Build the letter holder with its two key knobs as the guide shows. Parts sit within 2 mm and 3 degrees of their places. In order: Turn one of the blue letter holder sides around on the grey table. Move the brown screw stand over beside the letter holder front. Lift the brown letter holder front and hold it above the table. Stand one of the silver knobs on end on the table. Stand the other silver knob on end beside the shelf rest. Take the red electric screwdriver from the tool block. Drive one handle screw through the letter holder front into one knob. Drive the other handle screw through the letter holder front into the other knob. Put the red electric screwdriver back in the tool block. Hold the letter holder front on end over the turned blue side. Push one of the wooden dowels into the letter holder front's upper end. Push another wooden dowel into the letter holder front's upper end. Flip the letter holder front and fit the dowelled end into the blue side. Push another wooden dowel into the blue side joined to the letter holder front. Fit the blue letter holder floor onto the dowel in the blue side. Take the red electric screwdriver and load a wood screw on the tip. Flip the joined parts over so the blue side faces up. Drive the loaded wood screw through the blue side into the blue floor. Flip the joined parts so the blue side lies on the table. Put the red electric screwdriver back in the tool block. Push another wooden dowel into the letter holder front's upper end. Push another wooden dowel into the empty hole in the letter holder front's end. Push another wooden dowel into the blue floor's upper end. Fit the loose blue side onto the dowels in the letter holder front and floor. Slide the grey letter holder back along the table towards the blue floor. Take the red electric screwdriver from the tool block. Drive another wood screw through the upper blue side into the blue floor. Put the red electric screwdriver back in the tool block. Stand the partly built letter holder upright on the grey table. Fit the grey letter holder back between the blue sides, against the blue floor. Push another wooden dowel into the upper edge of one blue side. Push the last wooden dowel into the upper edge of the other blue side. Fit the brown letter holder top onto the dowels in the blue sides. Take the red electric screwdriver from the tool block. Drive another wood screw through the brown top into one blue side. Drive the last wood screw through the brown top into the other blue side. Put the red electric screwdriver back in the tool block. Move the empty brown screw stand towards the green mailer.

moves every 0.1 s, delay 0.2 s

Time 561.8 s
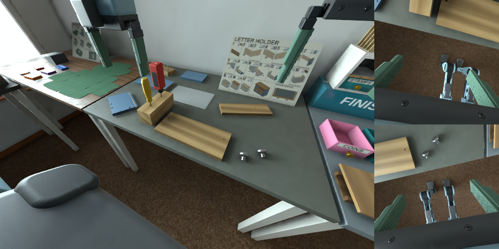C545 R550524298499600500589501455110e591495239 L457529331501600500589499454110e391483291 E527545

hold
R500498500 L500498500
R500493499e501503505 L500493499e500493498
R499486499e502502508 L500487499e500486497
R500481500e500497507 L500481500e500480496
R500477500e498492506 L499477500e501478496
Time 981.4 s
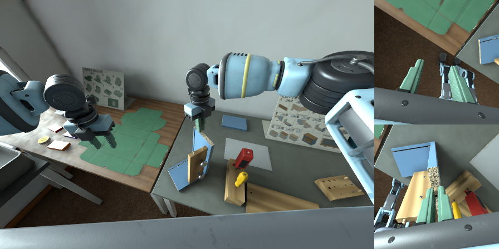C545 R510596342509599487582500558006e570529311 L422592320500600500600500505044e363533270 E497545

R500503501
R500500501500500500510
R500499500500500500509
hold
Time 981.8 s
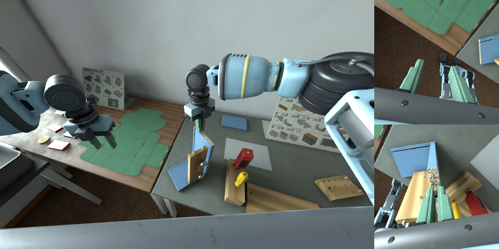C545 R510597342509599487582500558006e570529311 L422592320500600500600500505044e363533270 E497545

hold
R500499500
R500494500
R500489501501500501500
R501489501507500505500
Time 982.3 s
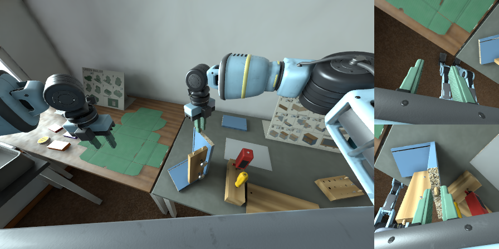C545 R510596342509599487582500558015e570529311 L422592320500600500600500505044e363533270 E497545

R502493500513500508485e524489493
R501496499510500506500
hold
hold
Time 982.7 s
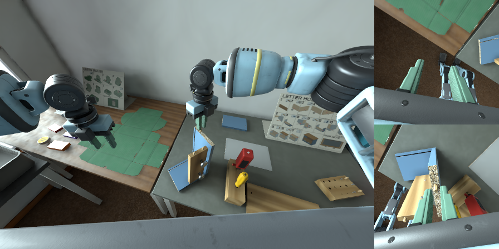C545 R510592342503600497582500558007e576526309 L422592320500600500600500505044e363533270 E497545

R500501501
R500505500
R501508500
R500510500
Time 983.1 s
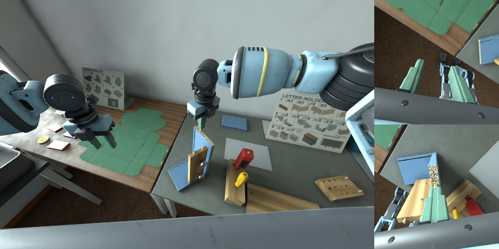C545 R510592342501600500581499558000e578525309 L422592320500600500600500505044e363533270 E497545

R500510500
R500513500
R501516500
R501518500
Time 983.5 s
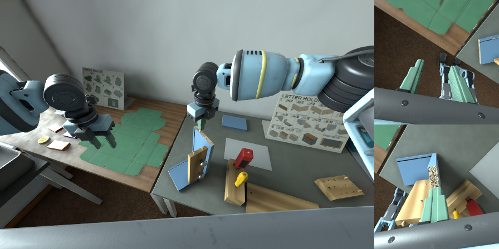C545 R510595343500600501582499558000e578527310 L422592320500600500600500505044e363533271 E497545

R501519500
hold
R501516500
hold
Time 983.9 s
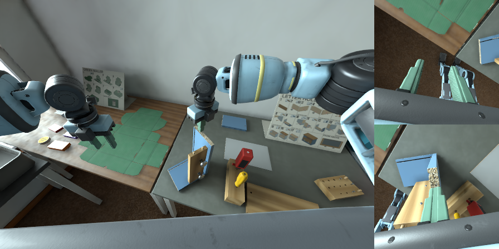C544 R510597343500600501582499558000e578528310 L422592320500600500600500505044e363533271 E497545

hold
R501505500
R501493499499500500500e500494499
R500483500e500488497
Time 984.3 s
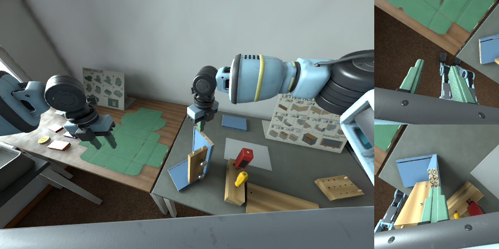C544 R510597343500600501582499558000e578528310 L422593320500600500600500505044e363533271 E497545

R499476501
R499485499
R499496500
hold
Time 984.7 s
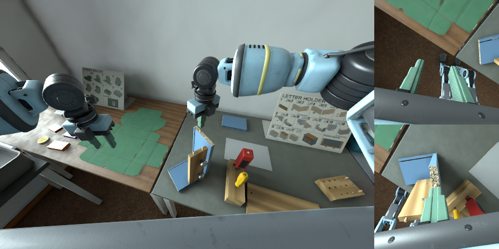C545 R510590343500600501582500558000e578524309 L422592320500600500600500505044e363533270 E497545

R500500501
hold
B500497506
B500491517
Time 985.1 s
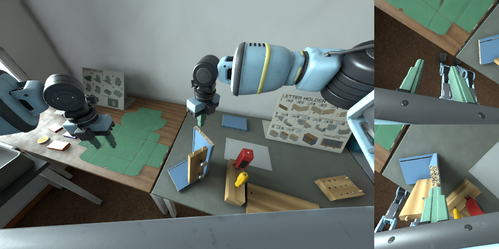C545 R510589343500600500582500558000e578524308 L422592320500600500600500505044e363533270 E497545

B501484530
B502478541
B502474549
B502470557
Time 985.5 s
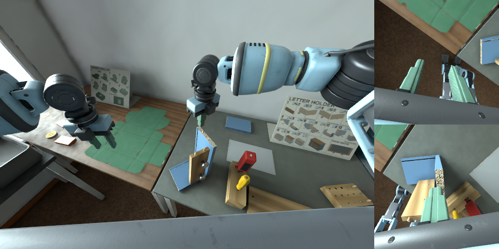C545 R510589343500600500582500558000e578524309 L422592320500600500600500505044e364533270 E497545

B502467562
B503466565
B503465566
B503466564
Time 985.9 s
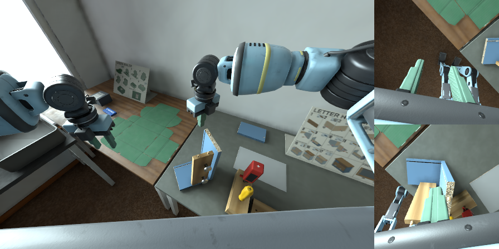C545 R510589343500600500582500558000e578524306 L422592320500600500600500505044e363533273 E497545

B503469560
B502472553
B502477545
B501482535
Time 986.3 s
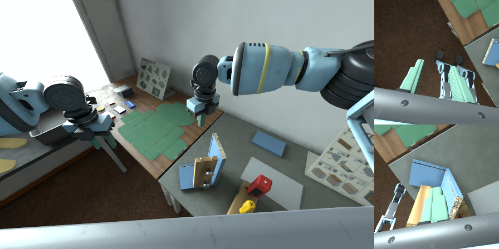C545 R510589343500600500582500558000e577524307 L422592320500600500600500505044e362533273 E497545

B501488523
B500494511
hold
hold
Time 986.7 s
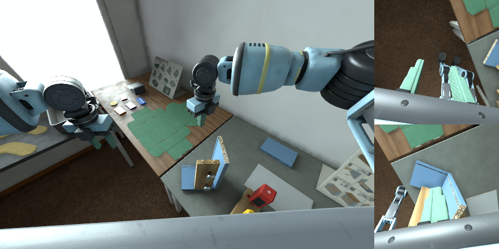C545 R510589343500600500582500558000e577524308 L422592320500600500600500505044e363533271 E497545

hold
hold
hold
R500503500e502509503 L500502500e499507500
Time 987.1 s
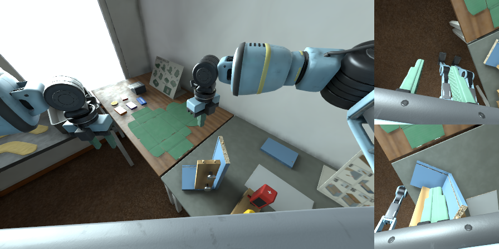C545 R510589343500600500582500558000e578524309 L422592320500600500600500505044e363533270 E497545

R499512499499500500500e506539510 L500511500499500500500e497532506
R499523499498500500500e508567517 L500521500498500500500e496557510
R501526501e506577517 L500525500e496566510
R501516501e502569513 L500517501e498560508
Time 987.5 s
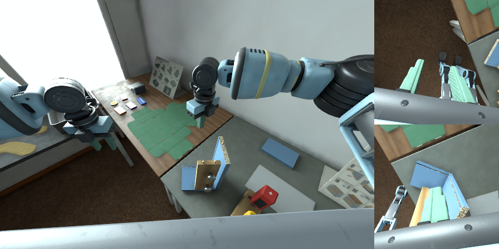C544 R510592339500600499581501558000e580536309 L423594316500600498600500505044e363543269 E497545

R500505500502500500500e497553508 L500507500502500500500e501547506
R500499499502500500500e494536504 L500500500502500500500e503532504
R499496500e495517501 L500497501e503515502
L500499501
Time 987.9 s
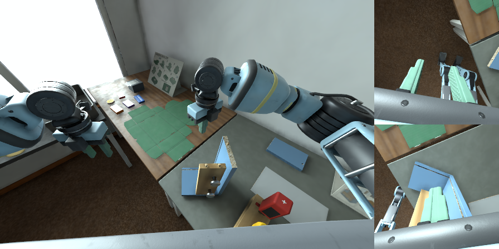C545 R510587333500600500582500558000e580552307 L423590310500600500600500505044e363555266 E497545

L500501500500500500500
hold
R502501500500501500532
R514502506501507499500e513491497
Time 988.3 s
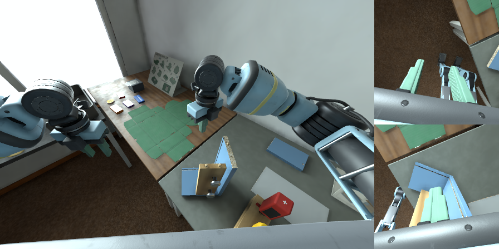C545 R510587333500600500582500558000e579553307 L423590310500600500600500505044e363556266 E497545

R528504512502515499540e525484494
R540505517504521499540e531488490
R547506519504525499540
R549505520504526498540
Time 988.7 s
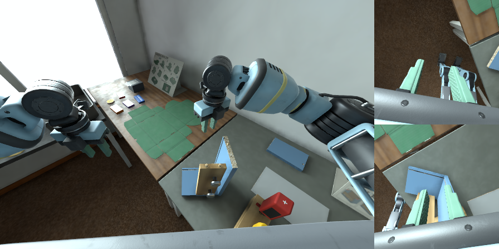C545 R521589338502600504591497541042e588549304 L423590310500600500600500505044e363556266 E497545

R550507520504526498540
R550508518505526498529
R551510516504525498500
R550512512504523498500e525501484
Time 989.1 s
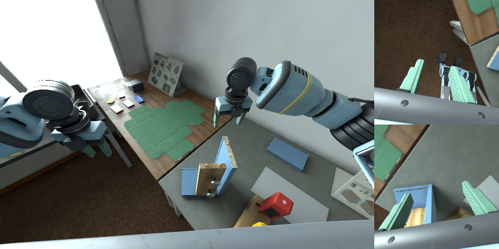C545 R543592346507599509600493502100e601550298 L423590310500600500600500505044e363557266 E497545

R548513509504521498500
R546515506503519499500
R545516504503517499500
R544518502503516498500
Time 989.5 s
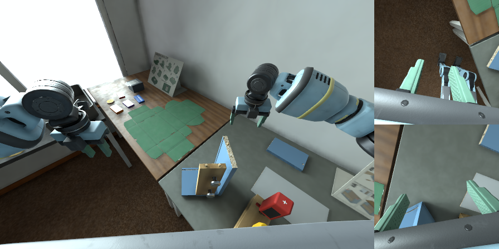C545 R561596350512599511596491473100e608551292 L423590310500600500600500505044e363556266 E497545

R541518500503514499500
R540518499502514499500
R541518499502514499500e515501483
R541518499502514499500
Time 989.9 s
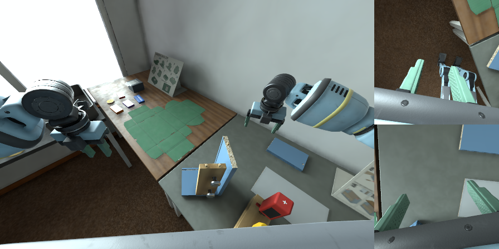C545 R580604350516598511587492451100e617554284 L423590310500600500600500505044e363556266 E497545

R541518499503514499500
R540519499503513499500
R541518499502513499500
R541518498502514499500
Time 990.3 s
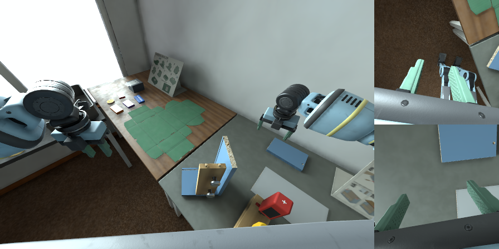C545 R598612350520597511574492433100e623555277 L423591310500600500600500505044e363557266 E497545

R540518498502514499500
R540518499503514499500
R540518499503514499500
R541518498502513499500e504501495
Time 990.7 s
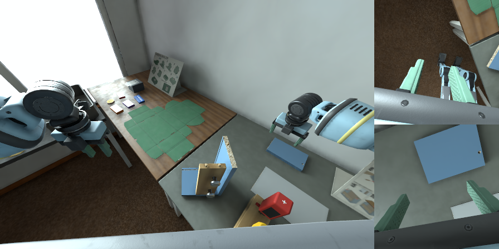C545 R616620349523597509558494419100e627557272 L423590310500600500600500505044e363557266 E497545

R541518499502513498500
R540518499503514498500
R540517499503514499500
R540518498502514499500
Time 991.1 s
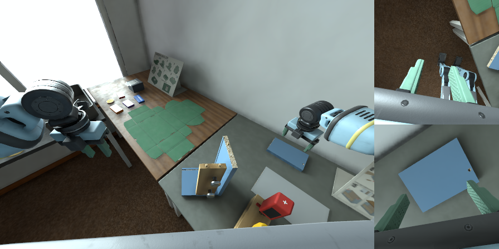C545 R636628348528596508538496407100e628559269 L423590310500600500600500505044e363556265 E497545

R539518498502513499500
R535516498502511499500
R528512499502509499500
R515507500501506499500
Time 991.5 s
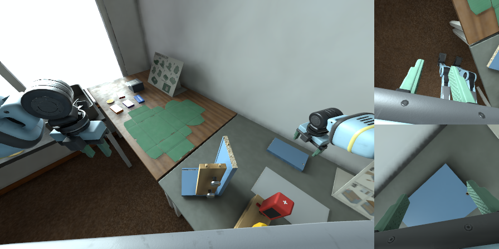C545 R652636347530595505519499402100e626562271 L423590310500600500600500505044e363556265 E497545

R505502500
hold
hold
R498513498
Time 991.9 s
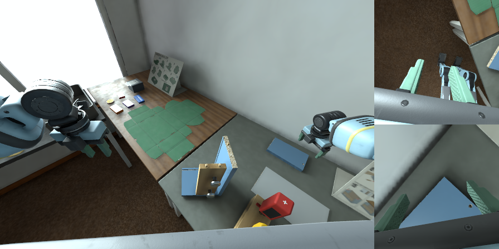C545 R656637347531595504514500401100e625564272 L423590310500600500600500505044e363556265 E497545

R496526497
R497528498
R498522499e494507505
R496517499e495504503
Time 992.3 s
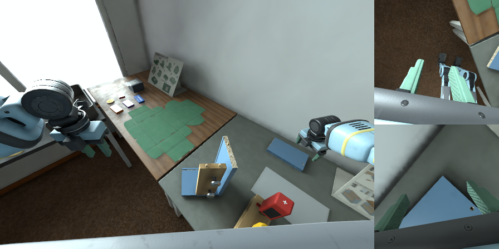C545 R655646346531595504514500401100e623567273 L423590310500600500600500505044e363556265 E497545

R493512500
R484507504500499500500
R476502509500498500500
R469500514500497500500
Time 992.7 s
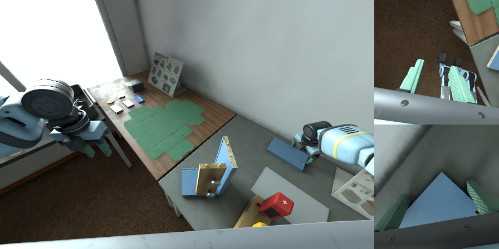C545 R653651346531595504514500401100e621569275 L423590310500600500600500505044e363556266 E497545

R466499516500497500500
R464499517
R465500517500498500500
R465500517500497501500
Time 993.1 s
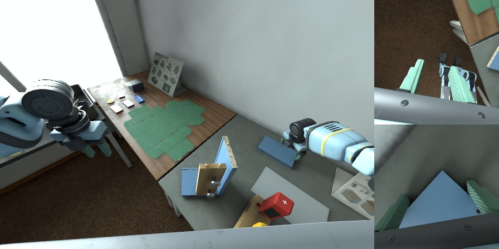C545 R638651353531595505518499402100e617570279 L423590310500600500600500505044e363556266 E497545

R465500516501497501500
R464500514501497500500e486500513
R464500512500497500500e486499512
R463499508500496500500e490500509
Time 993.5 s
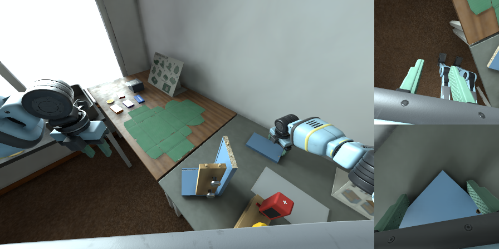C545 R625651359530595507522500402100e613572283 L423590310500600500600500505044e363556266 E497545

R462501502500496500500
R462500497500496500500
R463501492500496500500
R464501489500496500500
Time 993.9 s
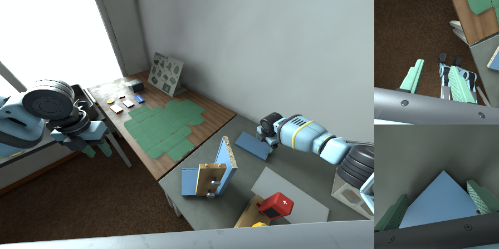C545 R608651362530595508527500404100e608572287 L423590310500600500600500505044e363557266 E497545

R465501487500495501500
R464501487500495501500
R464500487500495500500e497500502
R463500488499495500500e495500504
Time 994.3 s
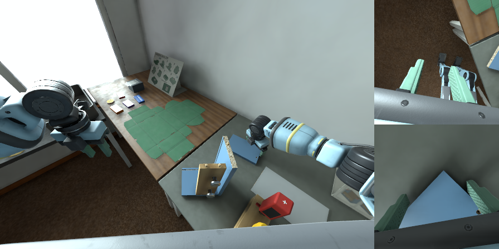C545 R593652357529595511534500406100e608573286 L423590310500600500600500505044e363556266 E497545

R465500488499496500500e494502504
R468501488500496500500e494504504
R473499491500496500500e494502503
R484500495
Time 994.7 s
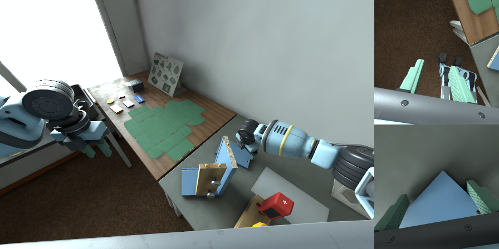C545 R577651352529595512540500408100e606574288 L423590310500600500600500505044e363556266 E497545

hold
hold
hold
R503495501
R506488502
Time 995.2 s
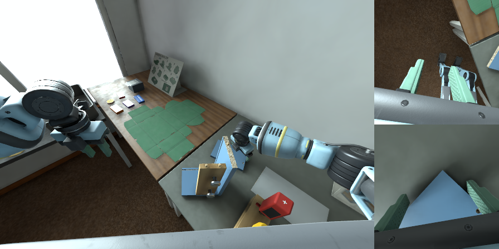C545 R572651350528595513543500410100e604575289 L423590310500600500600500505044e363556266 E497545

R505480502
R502477501
R500477501
R500482500
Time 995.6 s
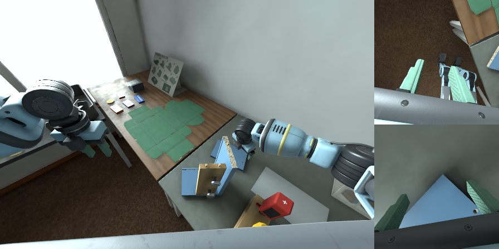C545 R573647350528595513543500410100e606573288 L423590310500600500600500505044e363556266 E497545

R500490500
R500497500
hold
hold
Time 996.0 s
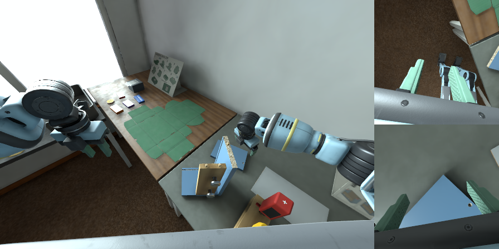C545 R573639351528595513543500410100e608570288 L423590310500600500600500505044e363556266 E497545

B500500496
B498498484
B496495467
B494492451
B492490440
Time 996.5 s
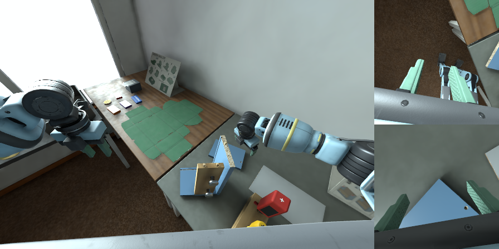C545 R573639351529595513543499409100e607570290 L423590310500600500600500505044e363556264 E497545

B491489435
B491489434
B492490438
B494492448
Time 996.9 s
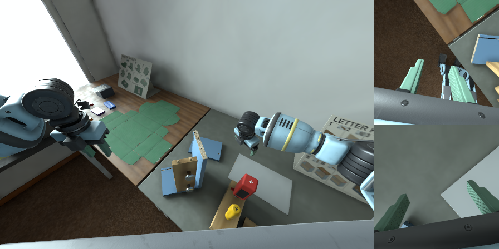C545 R573639351528595513543500409100e608570288 L423590310500600500600500505044e363556266 E497545

B495494462
R499500500500500500500 B497497478
hold
hold
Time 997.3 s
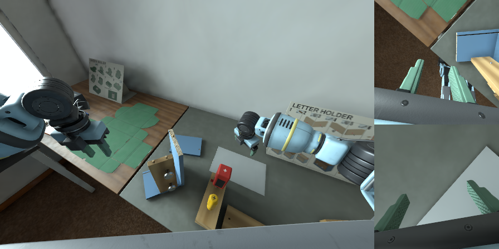C545 R573639351528595513543500410100e607570289 L423590310500600500600500505044e362556265 E497545

hold
hold
hold
hold
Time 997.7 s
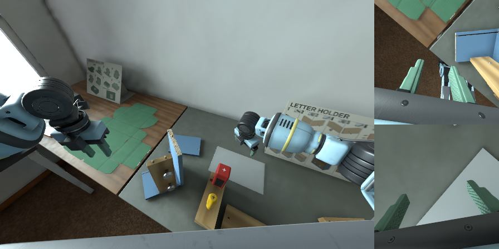C545 R573639350528595513543500410100e608570288 L423590310500600500600500505044e363556265 E497545

hold
R485500503500493503500 L507507508500501498500e503497505
R470500505499486507463 L516515517500502497500e509499513
R457501507499480510500 L523522525500503496500e515507519
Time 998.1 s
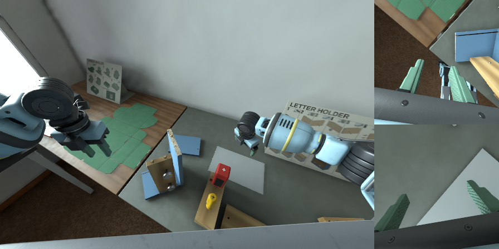C545 R573639351528595513543500410100e608570288 L423590310501600500600499505044e363556266 E497545

R449501507499476512460 L527526529500503495507
R446501507499474512472 L528527530500503494500
R446500507499474512500 L528527531500504494500
R445499506499475513500e480504511 L529527531500504494500
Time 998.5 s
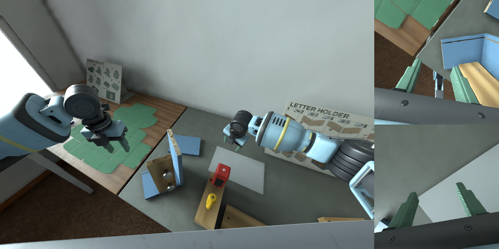C545 R553639354507598517569508428059e604571291 L433600321507600499600493501051e369559273 E497545

R446499506499475513500e478503511 L529527531500503494500
R447498506500475512500 L529527531500503494500
R448499505499475512500 L529527531500504494500
R456500504499479510500 L529528530500504494500
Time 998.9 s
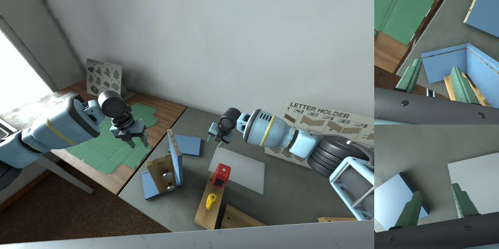C545 R527639357480597513590524463052e592574297 L447613336517599497598483495051e383567284 E497545

R468499503500485508500 L529527531501503495500
R483499501500492505500 L529527531501503495500
R495500500500497502500 L529526531501503494500
L528526530500503494500
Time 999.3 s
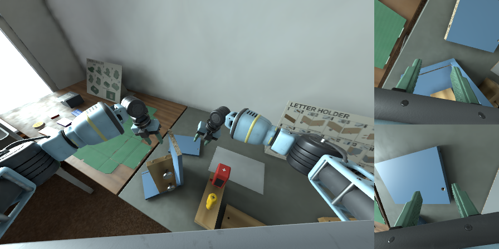C545 R512639358466594506593534484052e582577299 L460625350525597496596475490051e399573291 E497545

L527525529500503494500
L523521525501503495500
L518516520501502497500
L510509511501501498500
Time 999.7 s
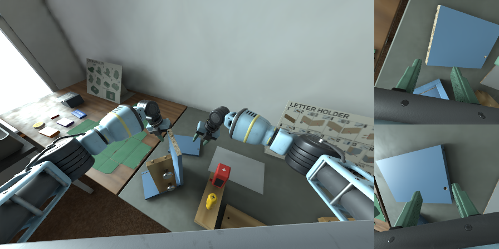C545 R512639358466594506592535485052e582577299 L470635361532595494594468486051e414575295 E497545

hold
L499500501500500500500
hold
hold
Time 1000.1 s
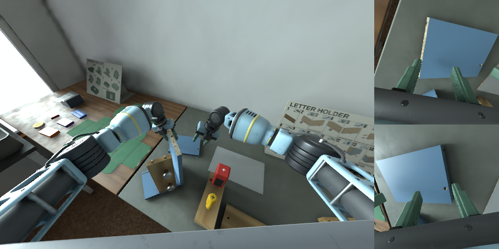C545 R512639358466594506592535485052e582577299 L473638364534594494593466485051e425575297 E497545

R498511499500500499500 L502510500
R495520499 L502520500
R494523499 L502523499
R495518501 L502517500
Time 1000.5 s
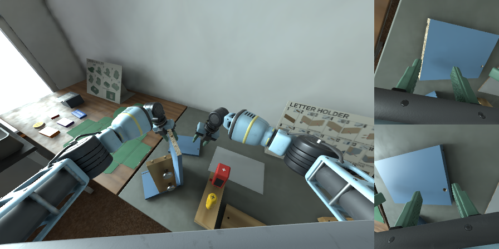C545 R511642358466594505593534484052e582577299 L474641365534594494593466485051e426575298 E497545

R495514500 L504512500501499500500
R494509500 L507507499
R493504501 L507504498
R493501502e493497503 L507501499
